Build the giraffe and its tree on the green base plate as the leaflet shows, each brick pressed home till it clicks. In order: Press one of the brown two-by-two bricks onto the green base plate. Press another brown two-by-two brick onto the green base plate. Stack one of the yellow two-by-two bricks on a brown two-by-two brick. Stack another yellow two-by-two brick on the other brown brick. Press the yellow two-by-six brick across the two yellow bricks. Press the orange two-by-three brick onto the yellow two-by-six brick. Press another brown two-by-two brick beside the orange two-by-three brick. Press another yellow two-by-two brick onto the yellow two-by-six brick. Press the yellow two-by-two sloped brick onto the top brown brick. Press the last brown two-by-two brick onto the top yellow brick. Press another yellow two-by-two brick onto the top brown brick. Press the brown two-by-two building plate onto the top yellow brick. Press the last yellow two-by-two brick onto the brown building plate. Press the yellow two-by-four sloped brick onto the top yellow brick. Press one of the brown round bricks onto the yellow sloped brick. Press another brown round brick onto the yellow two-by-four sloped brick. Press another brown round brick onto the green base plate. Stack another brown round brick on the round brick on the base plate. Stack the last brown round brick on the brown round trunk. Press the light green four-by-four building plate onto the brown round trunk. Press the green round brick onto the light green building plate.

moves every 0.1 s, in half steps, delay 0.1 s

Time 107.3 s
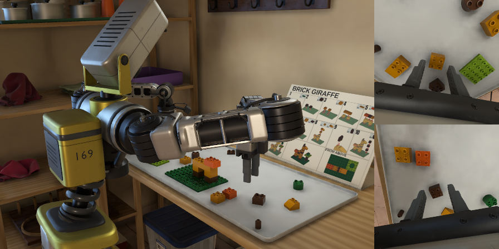C516 R546625518499600500548500588045e547560446 L476630629500600500471500404045e404573635

R512534486500486498500
R503520495500492500500
hold
R500500502
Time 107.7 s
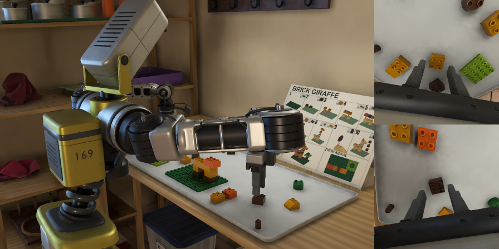C516 R548630516500600500542500591045e547562445 L476630629500600500471500404045e404573635

hold
hold
hold
R500514500
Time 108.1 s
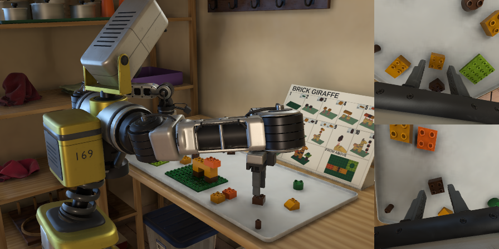C516 R548630516500600500542500591045e547562445 L476630629500600500471500404045e404573635

R500528500
R500530500
R500524500
R500516500
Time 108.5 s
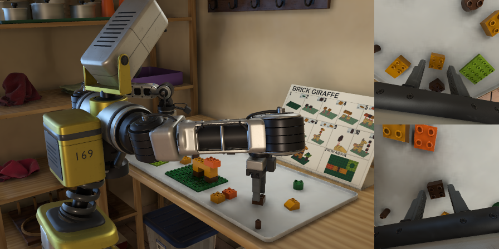C516 R548636516500600500542500591045e547565446 L476630629500600500471500404045e404573635

R500510500500500500460
R500506500500500500460
R500502500500500500460
hold
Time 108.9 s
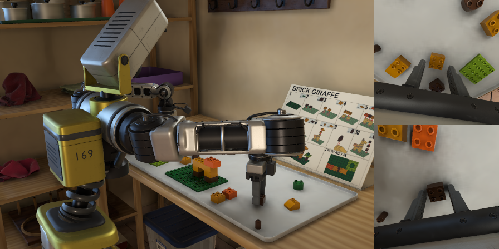C516 R548637516500600500542500591045e547565446 L476630629500600500471500404045e404573635

R500500500
hold
R500500500500500500466
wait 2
R495478505
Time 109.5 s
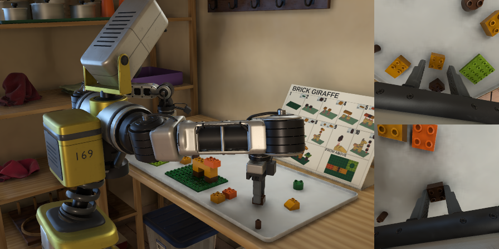C516 R548637516500600500542500591030e547565446 L476630629500600500471500404045e404573635

R488456514
R470442532500508500500
R455438553500516500500e507462551
R446440562500520500500e507460564
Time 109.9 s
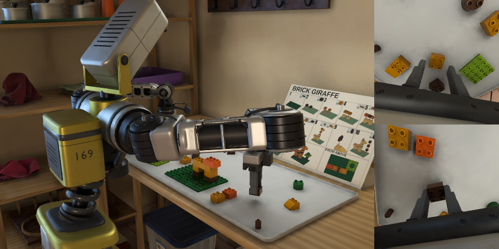C516 R544628521500600500546500589030e548560452 L476630629500600500471500404045e404573635

R443444567500520500500e502460574
R441450567500520500500
R439454569500520500500
R437460571500520502500
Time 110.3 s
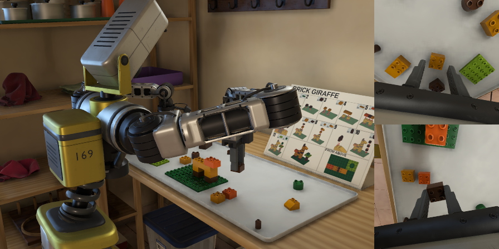C516 R531616536500600500559500581030e548551469 L476630629500600500471500404045e404573635

R436464574500520502500
R434474576502520500500
R436490574502518500500e472478587
R446520560502518500500
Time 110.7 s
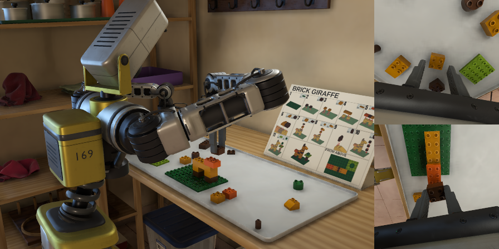C516 R517609552500600500571500571030e544546489 L476630629500600500471500404045e404573635

R462544544502520500500
R479550525500516502500
R493540509500512500500
R500524500
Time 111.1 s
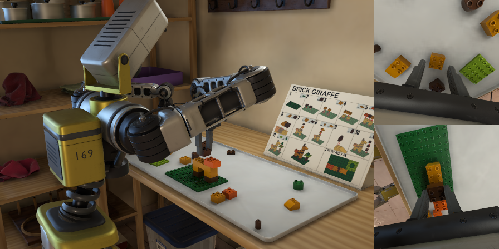C516 R510617561500600499579501561030e541549498 L476630629500600500471500404045e404573635

R500508500502502500500
hold
hold
R501500496 L500514500
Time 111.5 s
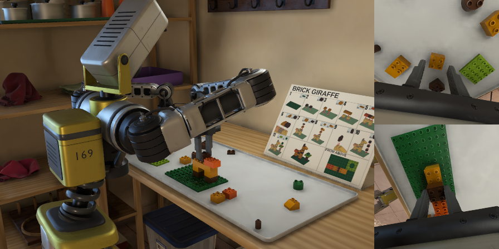C516 R510619561500600500581500559030e542550497 L476630629500600500471500404045e404573635

R503502495498498500500 L500528500
R504504497 L500530500
R502504500 L502524500
R500506500 L500516500
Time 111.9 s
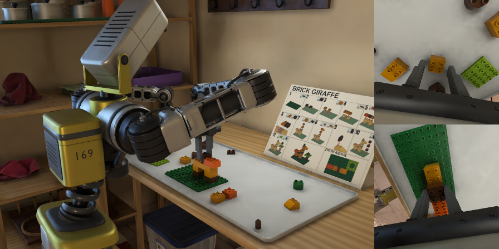C516 R510620560500600499580500560030e542550497 L476636629500600500471500404045e405575635

R500510500 L500510500500500500460
R500514500 L500506500500500500460
R500518500 L500504500500500500466
R500520500
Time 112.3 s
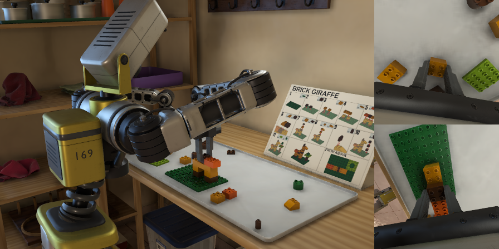C516 R510621560500600500580500560030e542551497 L476637629500600500471500404030e405575635

hold
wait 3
R500508500500500500500
R500502500500500500512
hold
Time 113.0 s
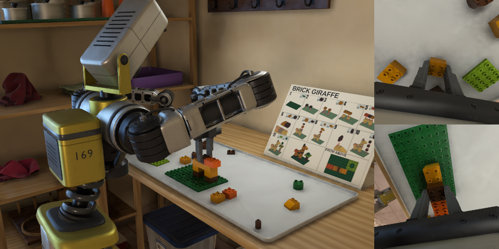C516 R510621560500600500580500560030e542551497 L476637629500600500471500404030e405575635

hold
hold
R500494500 L500500500
R504474497 L503482494
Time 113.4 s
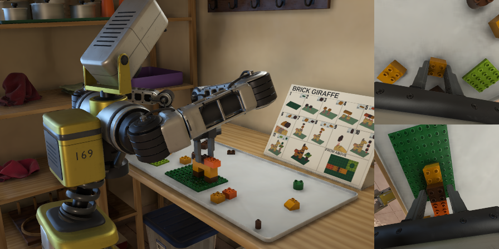C516 R510621560500600500580500560042e542551497 L476637629500600500471500404030e405575635

R511456490500504500500 L510462482500502500500
R536458469500528500500 L524456454500510500500
R563470447500552500500 L536460426500520500500
R579486432500564500500e518486411 L542466411500526500500e565486505
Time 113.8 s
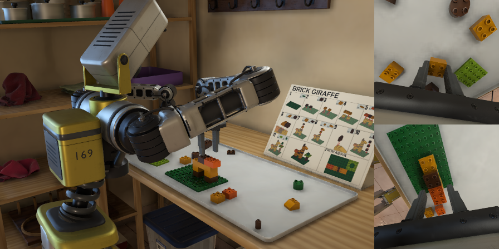C516 R518613553500600500591500542042e544547487 L481629619500600500463500407030e411573636

R581500430500566500500e514492411 L544470411500526500500e573484502
R579510432500564500500 L544474411498524500500e580488497
R579516432500564500503 L544476411498524500500e582488493
R579520432500564500500 L544476409500526500500e589488485
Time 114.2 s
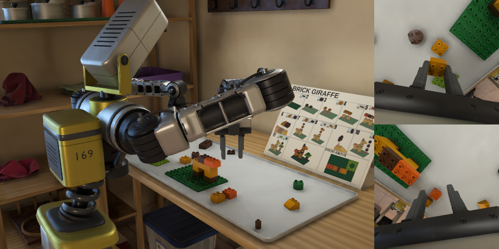C516 R535615538500600501600500494045e547547467 L490623599500600500446500416030e428570635

R579520432498564500500 L544476409500526500500e590486479
R579524432498564498500 L544480409498526500500e591484471
R577526433500564498500 L544482411498526500500
R578528435500566500500 L541484416500526498500
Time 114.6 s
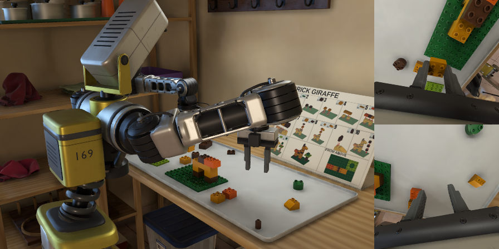C516 R555620521500600500581500442045e546551452 L501617577499600500429500430030e448567629

R576530435500566500500 L534490427500524498500
R570530440500564500500 L523504450500520500500
R559528449500562500500 L514514472498516500500
R542530466498552498500 L507512489
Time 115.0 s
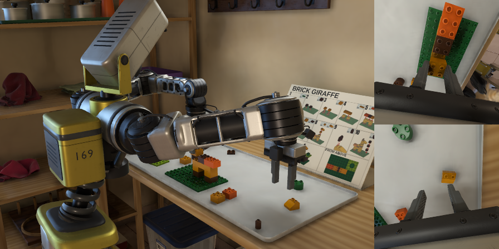C516 R569627509499600501545501411045e545557443 L505618567500600500420500440030e459567623

R522528481498540498500
R509516493500522500500
R504506497500508500500
hold
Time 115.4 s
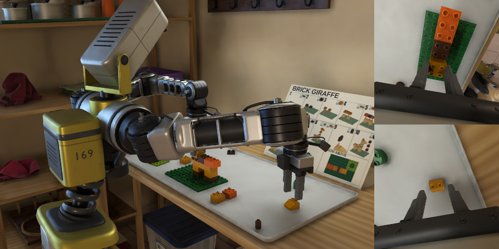C516 R571630507500600500531500405045e545558442 L505619567500600500420500440030e459567623

hold
R500514500 L504502497502502500500
R502528500e503502508 L505504495
R502530500 L505504495
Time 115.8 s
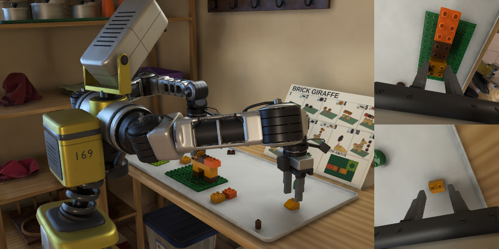C516 R571633507500600500532500405045e545559443 L506619567500600500419500441030e460567622

R500522502 L502504498
R500516500 L500506500500500498500
R500510500500500500460 L500510500
R500506500500500500460 L500516500
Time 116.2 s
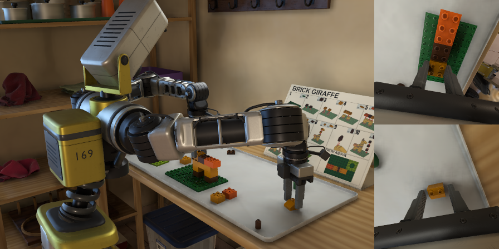C516 R571637507500600500532500405030e546560443 L506620566501600500419501441030e460568622

R500504500500500500469 L500520500
hold
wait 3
L500508500
L500502500500500500512
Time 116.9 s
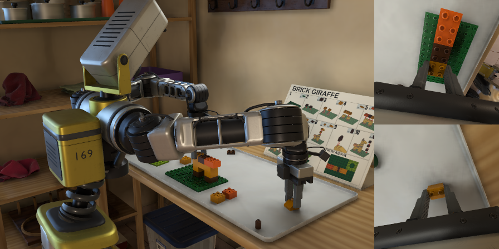C516 R571637507500600500532500405030e546560444 L506621566501600501419501441030e460568622

hold
hold
hold
R500500500 L500496502
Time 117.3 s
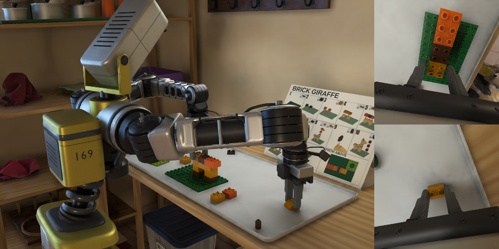C516 R571637507500600500532500405030e546560443 L506621566501600501419501441042e460569622

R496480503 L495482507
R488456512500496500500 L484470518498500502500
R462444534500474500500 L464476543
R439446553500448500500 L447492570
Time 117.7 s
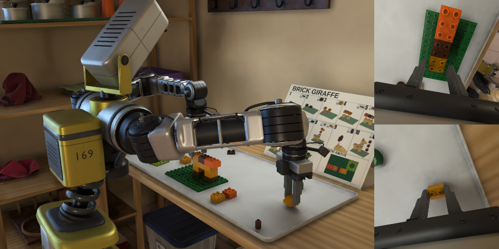C516 R569631509500600500535500406030e545557444 L503617569500600500419500441042e455567625

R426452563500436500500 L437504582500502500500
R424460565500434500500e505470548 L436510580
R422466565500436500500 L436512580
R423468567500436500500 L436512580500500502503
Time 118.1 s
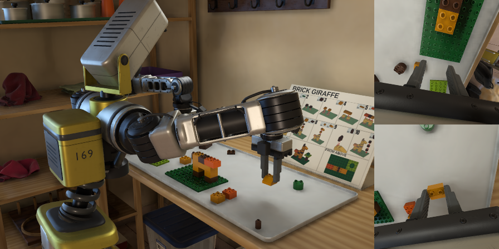C516 R551620525501600500578499438031e547551454 L488618589500600500419500442042e432569634

R421470568500436502500 L438514579e397506513
R421474568500436502500 L438514579500502500500e392506505
R421476570500436500500 L438516579e396504494
R419478570500434500500 L436518578
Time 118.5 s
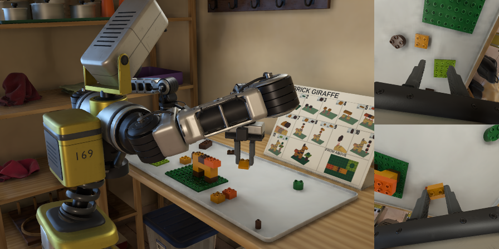C516 R536614538500600500597500476030e547546470 L476621605500600499418500443045e409571636

R419480568500434502500 L438516579502502502500
R421482570500436502500 L438518577
R426490565500436500500e479494580 L443520571
R435500556502438500500e478500570 L450520564500500500500
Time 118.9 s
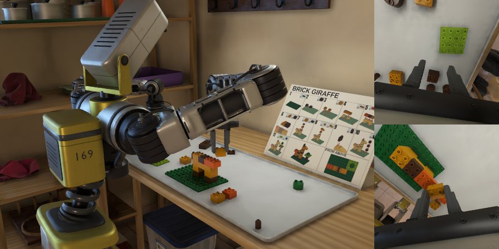C516 R518610553500600499597500526030e543545489 L463625622500600500418500443045e390572632

R457514538502448502500e488512546 L466524543500502500500
R478524519500460502500 L483524523
R493518507500478500500 L495514509
L498506502
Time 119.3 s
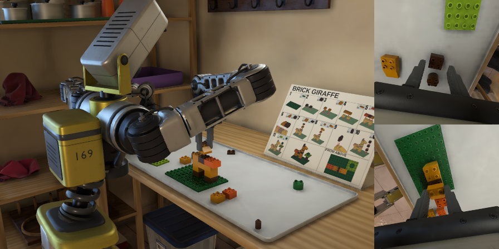C516 R510614561500600500581500559030e541548496 L457630630500600500417500444045e385573629

hold
R500502500500500500500
L500502500
R500504500 L500514500
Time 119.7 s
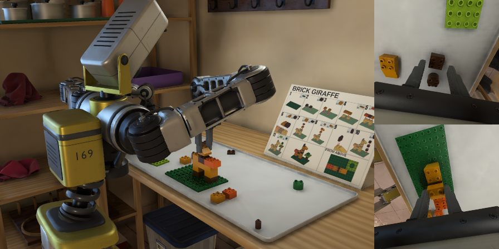C516 R510614561500600500581500559030e541548497 L457630630500600500417500444045e385573629

R498506500 L500528500
R498508500 L500528500
R500510500 L500524500
R500514500 L502516500
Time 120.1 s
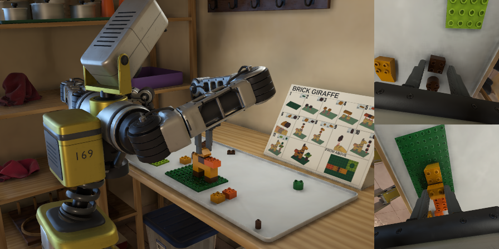C516 R510615561500600500581500559030e541548497 L457636630500600500417500444045e385573630

R500518500 L500510500500500500460
R500520500 L500506500500500500460
L500504500500500500470
hold
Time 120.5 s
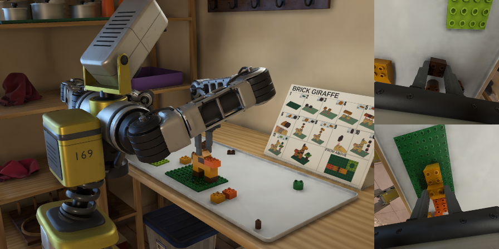C516 R510616561500600500581500559030e541549497 L457637630500600500417500444030e385574630

hold
R500508500
R500504500500500500512
R500502500
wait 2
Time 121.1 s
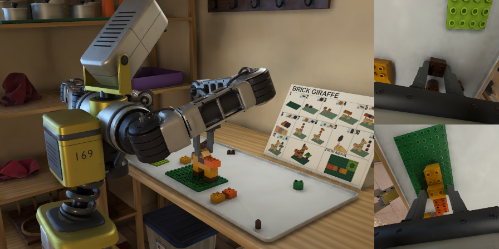C516 R510617561500600500581500559042e542549497 L457637630500600500417500444030e385574630

R500496500 L502498500
R502478498 L505482495
R503462490500504500500 L514462484
R509470462500530500500 L533456459
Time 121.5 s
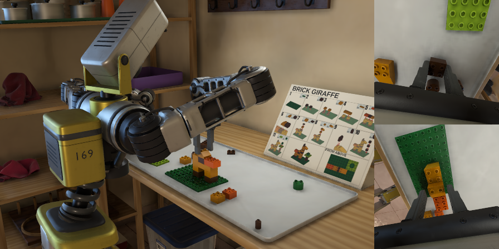C516 R510611559500600500583500556042e541547495 L459632627500600500417500444030e386573630

R515488433500556500500 L552460436
R519506421500568502500 L560464425500498500500
R517518421500570502500e513488423 L560468421
R517528423500570500500 L562470421e593488517
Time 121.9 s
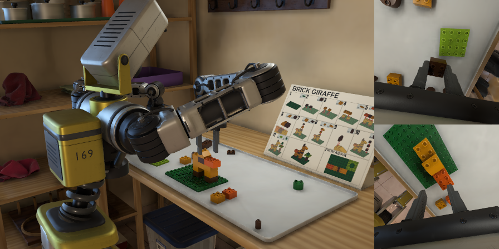C516 R514613542500600501600500508042e545544480 L472624611500600500418500443030e401573635

R518532425500570500503 L562472423500498500500e601484512
R516538425500570500500 L562474423e605484503
R514542429498570500500 L562474423498498500500e606484495
R514544439498570500500 L562474421e607486487
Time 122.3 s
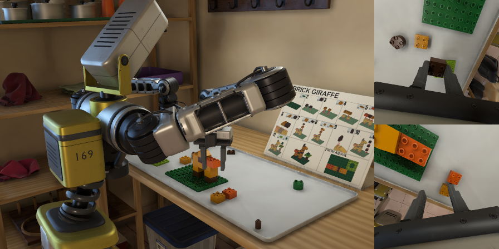C516 R517621528500600500593500462045e546546464 L483619595500600500418500442030e424569636

R511544452500568500500 L562476421e604484479
R506540471500560500500 L562478421e603480469
R502532488500546500500 L562478423500498498500
R501520496498524500500 L556482427
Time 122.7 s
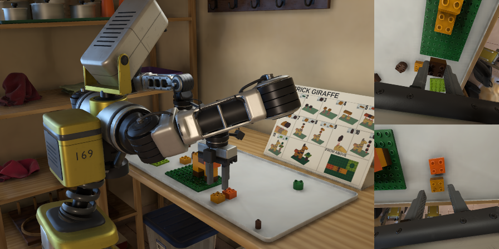C516 R518629521500600500567500426045e547549459 L497614578500600500419500441030e447565629

R500506500 L550488436
L536502455
L521514475
L509512491500498500500
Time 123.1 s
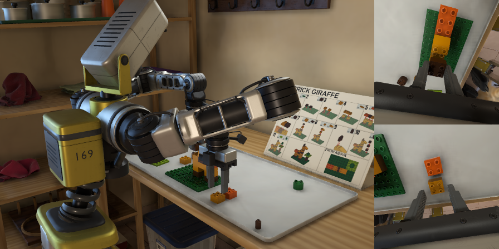C516 R518630520500600500565500424045e547549460 L505614567500600500419500441030e459564622

R500500500
hold
hold
L502502498
L505502495
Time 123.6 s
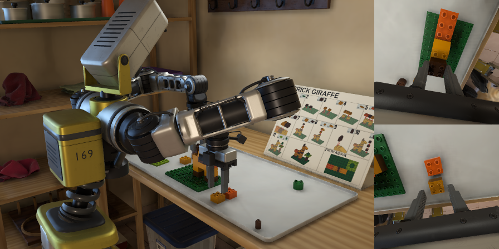C516 R518630520500600500565500424045e547549460 L505614567500600500420500441030e459565622

L505504495
L502504498
L500506500
L500510500
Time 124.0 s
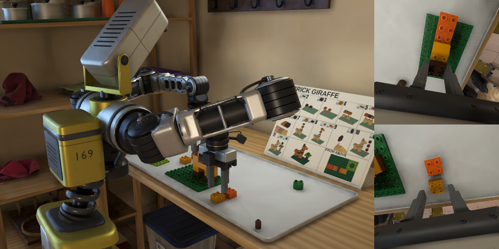C516 R518630520500600500565500424045e547549460 L506615566500600500420500441030e460565622

L500514500
L500518500
L498520500498502500500
hold
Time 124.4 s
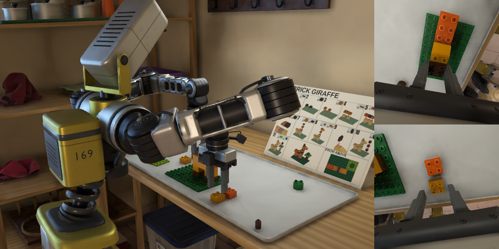C516 R518630520500600500565500424045e547549460 L506616566500600500419500441030e460566622

hold
L500508500500500500500
L500502500500500500512
hold
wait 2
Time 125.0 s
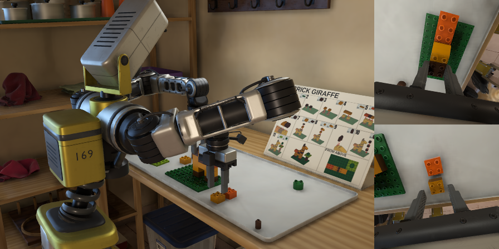C516 R518630520500600500565500424045e547549460 L506616566500600500419500441030e460566622

hold
hold
L500496502
L499478504
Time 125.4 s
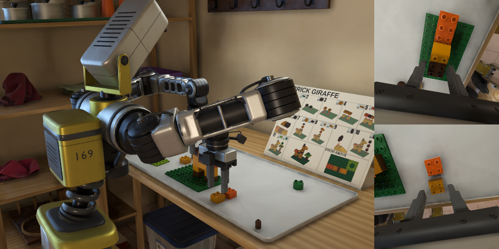C516 R518630520500600500565500424045e547549460 L506616566500600500419500441042e460566622

L495464511
L485476538
L475500568
L469522581
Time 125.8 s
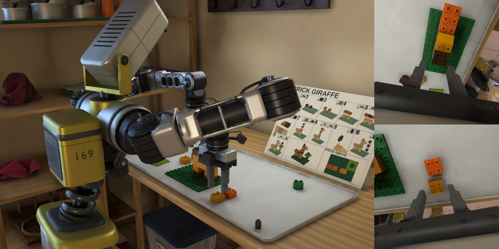C516 R518630520500600500565500424045e547549460 L502613577500600500419500441042e453565626

L471534581500498500503
L472542577
L472546575
L475546566e444514516
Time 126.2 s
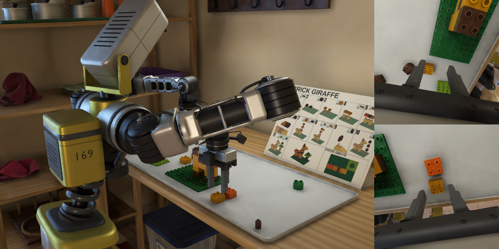C516 R518630520500600500565500424045e547549460 L497621592501600500420500440045e437570633

L478544556500498502500
L487538536
L494534517
L497520506
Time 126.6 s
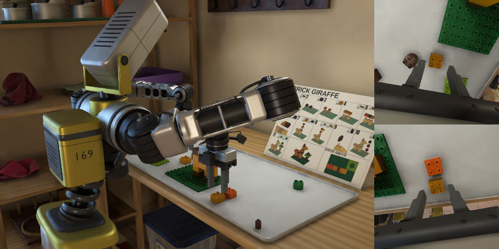C516 R518630520500600500565500424045e547549460 L494629600500600499420499440045e431573635

hold
hold
hold
L502514500
L502528500
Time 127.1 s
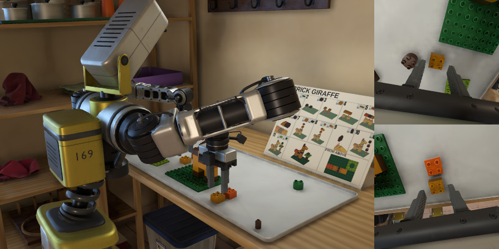C516 R518630520500600500565500424045e547549460 L494631601500600500420500439045e430574635

L500530500
L500524500
L500516500
L500510500500500500460
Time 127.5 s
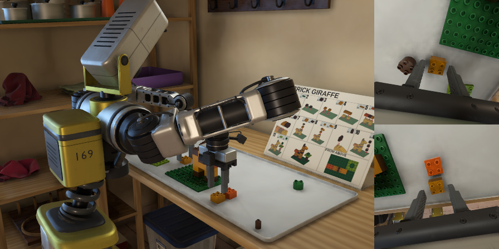C516 R518630520500600500565500424045e547549460 L494636601500600500420499440045e431576635

L500504500502500500460
L500502500500500500460
L500502500500500500490
L500500500500500500490
